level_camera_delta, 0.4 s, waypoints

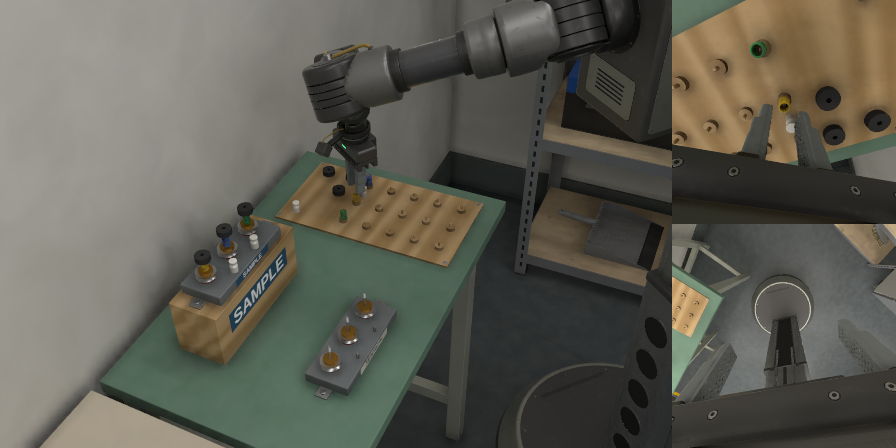R 556 647 1512, 0 100 0, 93 0 37, 110. L -12 1070 1415, 0 100 0, -48 0 88, 26. Base. Camera 1125, -3 64 77, 100 5 0

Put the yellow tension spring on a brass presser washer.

R501500500 L499529498500500500500 B500500500
